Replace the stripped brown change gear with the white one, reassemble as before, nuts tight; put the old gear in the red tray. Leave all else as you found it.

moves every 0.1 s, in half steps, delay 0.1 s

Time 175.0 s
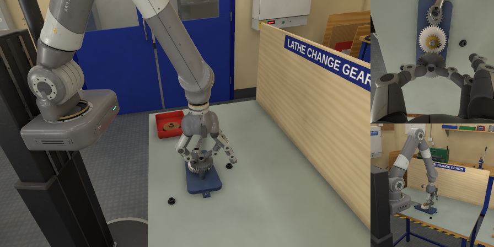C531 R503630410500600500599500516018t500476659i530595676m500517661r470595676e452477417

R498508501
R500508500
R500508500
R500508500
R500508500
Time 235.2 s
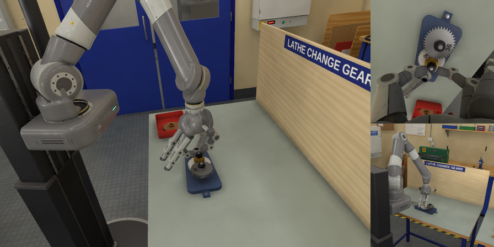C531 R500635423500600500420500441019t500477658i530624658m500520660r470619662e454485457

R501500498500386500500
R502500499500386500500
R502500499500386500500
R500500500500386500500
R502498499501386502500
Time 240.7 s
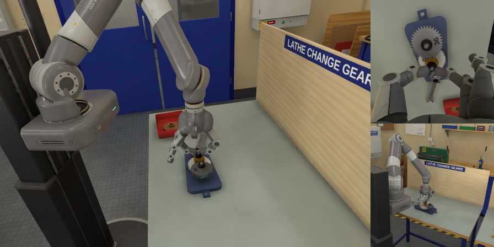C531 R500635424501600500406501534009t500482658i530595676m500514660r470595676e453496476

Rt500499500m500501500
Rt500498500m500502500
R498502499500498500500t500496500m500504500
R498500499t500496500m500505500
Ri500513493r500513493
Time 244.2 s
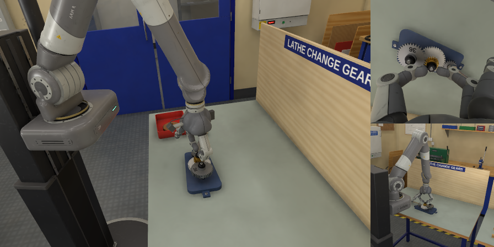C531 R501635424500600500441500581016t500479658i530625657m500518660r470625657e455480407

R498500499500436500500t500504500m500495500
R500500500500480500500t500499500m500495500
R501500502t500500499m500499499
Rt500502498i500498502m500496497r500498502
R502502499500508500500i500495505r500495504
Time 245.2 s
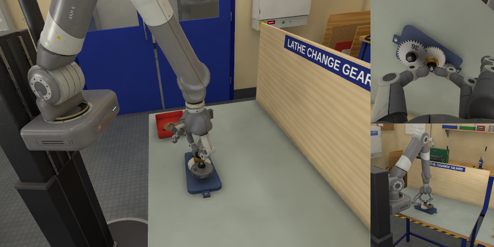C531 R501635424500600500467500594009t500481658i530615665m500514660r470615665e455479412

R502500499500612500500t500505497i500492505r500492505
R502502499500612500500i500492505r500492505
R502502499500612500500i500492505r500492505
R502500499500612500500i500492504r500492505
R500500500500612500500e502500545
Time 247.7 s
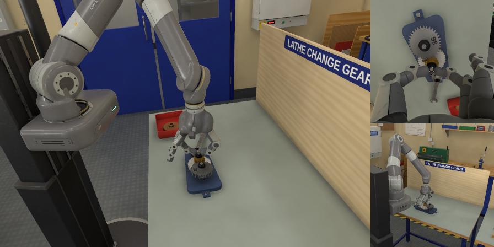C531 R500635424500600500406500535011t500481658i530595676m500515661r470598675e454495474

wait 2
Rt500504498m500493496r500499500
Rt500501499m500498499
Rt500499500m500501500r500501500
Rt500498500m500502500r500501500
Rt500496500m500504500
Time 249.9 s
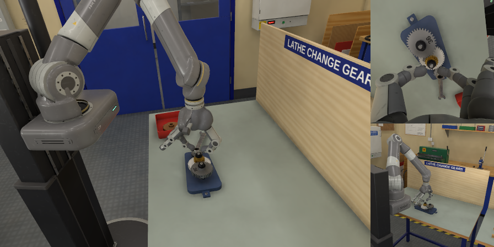C531 R500629424501600500408500539023t500476658i530623659m500522661r470625657e449491474

R500478500
hold
hold
hold
Rt500498503i500501499m500502502r500498501
Rt500484513i500494504m500517512r500491507
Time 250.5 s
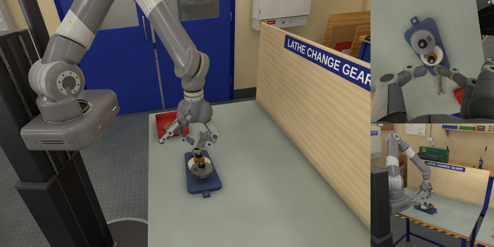C531 R500625424500600500408500539023t500476658i530623659m500522661r470625657e447489474

Rt500460521i500482513m500542520r500479515
Rt500446517i500473516m500557516r500475516
Rt500446507i500478512m500551506r500475515
Rt500466499r500483509
Rt500483497i500494502m500514497
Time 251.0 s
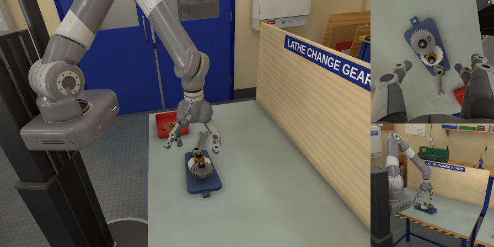C531 R500625424500600500408500538139t500420680i530594677m500582680r470597675e447489474

Rt500492497
Rt500495498
R501500512498498501500t500505499i500491500m500493500r500491500
R504500536495494504500t500510499i500488500m500489500r500487500
R507500562489490505500t500511499i500489499m500489499
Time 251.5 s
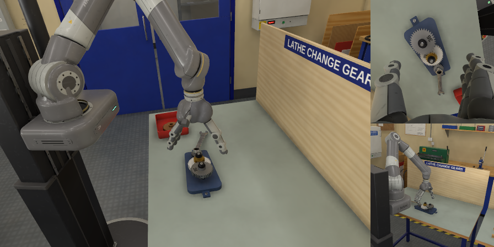C531 R500625426500600499407500537151t500412677i530586679m500586679r470586679e445490477

R509500585487488506500t500509499i500490499m500490499r500490499
R510500595485486506500t500507499i500489499m500490499r500489499
R508500595486486508500t500507500i500488500m500488500r500489500
R507508587487488506500t500507500i500488500m500488500r500488500
R508520573489490505500t500507500i500487500m500487500r500487500
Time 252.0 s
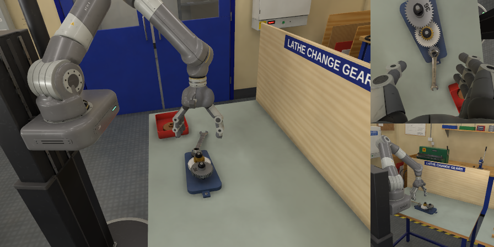C531 R503625450494599486403498526120t500425676i530568678m500568678r470568678e433501495

R504532551493492504500t500507500i500488500m500488500r500488500e486556547
R502538522t500508500i500488500m500488500r500488500e496554538
R502532506t500509499i500488500m500488500r500488500
Rt500510500i500488500m500488500r500488500
Rt500511500i500488500m500488500r500488500
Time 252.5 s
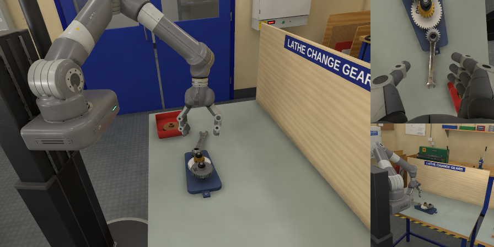C531 R503633459493598480402497521091t500436676i530550678m500550678r470550678e432511503

Rt500511500i500488500m500488500r500488500
Rt500511500i500489500m500488500r500489500
Rt500510500i500495500m500495500r500495500
Rt500512500i500496500m500495500r500495500
Rt500512500
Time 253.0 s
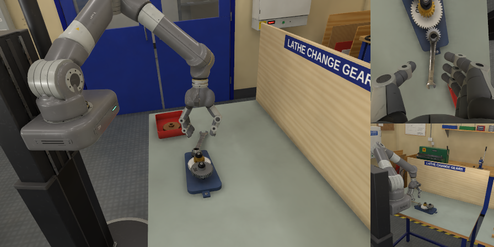C531 R503633459493598481402497521063t500450676i530536678m500536678r470536678e432511503

Rt500512500i500498500m500498500
Rt500501500i500498500m500498500
Rt500503499i500497499m500497499r500497499
Rt500501500i500501500m500500501r500499500
Rt500505499i500499500m500499500r500499500
Rt500507499i500498500m500498500r500498500
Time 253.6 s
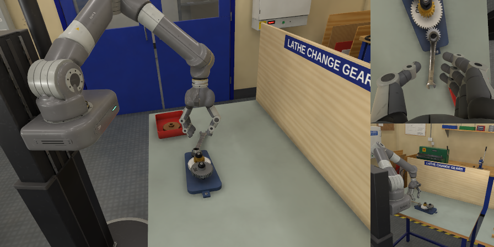C531 R503633459493598481402497521049t500461676i530533678m500533678r470532678e432511503

Rt500503500i500500501m500501500r500501500
Ri500499500m500500499r500501500
Rt500500501i500501500m500502500r500502500
Ri500501500
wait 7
R497520497t500506500i500495500m500492500r500492500
R496538493m500490500r500490500
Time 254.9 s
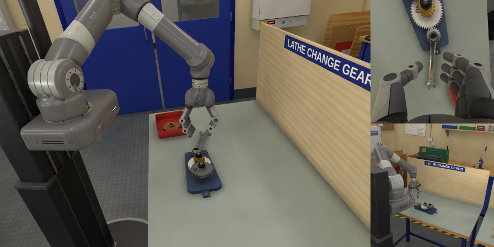C531 R503634459493598481402498521046t500464676i530533678m500533678r470533678e433512503

R496540493i500495500m500495500r500495500
R496534493t500506500i500495500m500495500r500495500
R496530493t500505500i500495500m500498500
R498526494t500502499i500499500m500499500r500499500
R499516498t500505498i500498499m500497499r500497499
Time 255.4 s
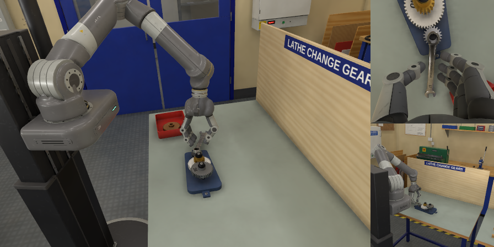C531 R502644457493598481402497522028t500472676i530525678m500524678r470524678e436517504

Rt500502500i500499500m500499500r500499500
Rt500504500i500497500m500498500r500498500
Rt500506499i500497500m500498500r500498500
Rt500502500i500497500m500497500r500497500
Rt500504500i500495500m500496500r500496500
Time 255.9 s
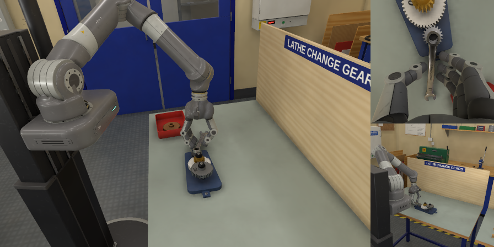C531 R502645457493598481402497521021t500477675i530523678m500522678r470522678e437517504

Rt500503501m500496500r500496500
Ri500496500m500496500r500496500
Rt500498500i500495500m500496500r500496500
Rt500498500m500496500r500499500
Ri500495500m500501500r500501500
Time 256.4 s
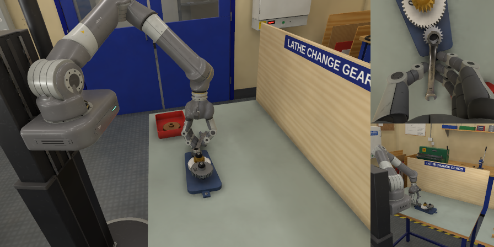C531 R502645457493598481402497521015t500478676i530517678m500517678r470517678e437517504

Ri500495500
Rt500503499i500499500m500499500r500499500
Rt500512496i500496498m500493498r500494498
Rt500519492i500492496m500489496r500490496
Rt500520491i500490495m500489496r500489496
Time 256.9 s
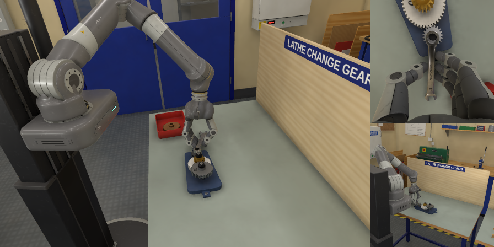C531 R502645457493598481402497522013t500479675i530515678m500516678r470517678e437517504

Rt500519492i500489495
Ri500489496
hold
hold
R499476498506500500500
R501454498515500500500
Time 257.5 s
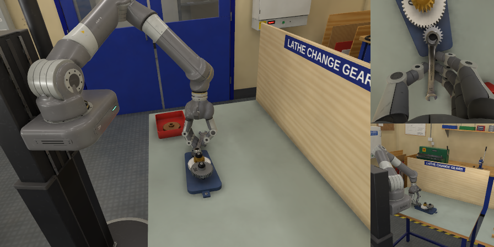C531 R502645457493598481402497521012t500480675i530514678m500515677r470516677e437515503

R501442496521500500500
R504440493523494500500
R519446486519474503500
R533458478516450504500
R550478472509430502500
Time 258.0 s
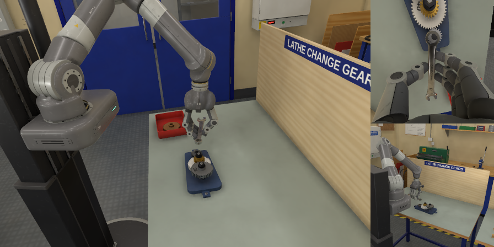C531 R505630455493600498400493506012t500480675i530514678m500515677r470516677e442498487

R559494467504418501500
R561500466501412502500
R563502464500410500500
R560502463501408498500
R561500465502408499500
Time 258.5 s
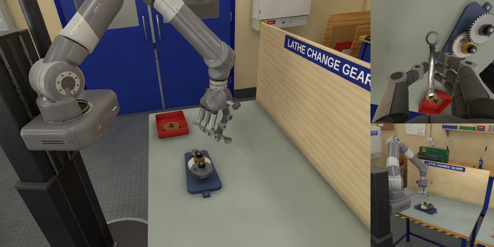C531 R522629445494600495428492431012t500480675i530514678m500515677r470516677e456496473

R561500465500408500500
R559502465499412498500
R551502467499422498500
R540506470500434500500
R514516475502456499500
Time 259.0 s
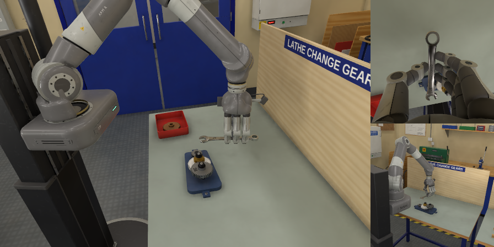C531 R537629435499600492502492400012t500480675i530514678m500515677r470516677e466497460

R491524482502480499500
R487514491500494500500
hold
hold
R500500500500500500500
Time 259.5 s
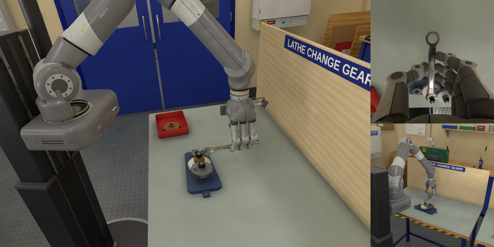C531 R537633432500600492517493402012t500480675i530514678m500515677r470516677e468497457

hold
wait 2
R496500499
R493500496500504500500
R490500494500506500500
R490500494
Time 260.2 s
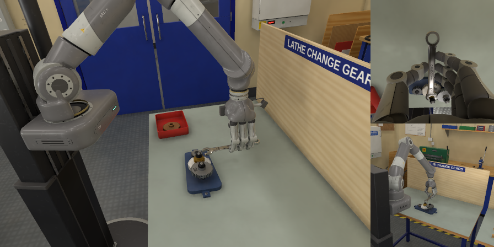C531 R536633432500600492515493401012t500480675i530514678m500515677r470516677e467496457

R491498496
R493498496
R491500496t500517493m500489496r500489496
R491500496
R491500496
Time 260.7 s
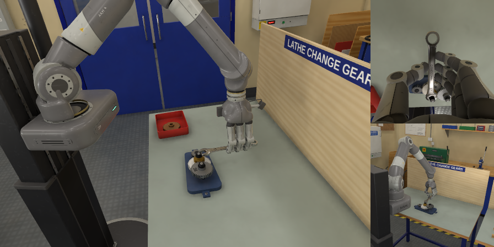C531 R534634431500600493514493401012t500480675i530514678m500515677r470516677e466495457

R493500496
R493500496
R490498494
R490498494
R491500496
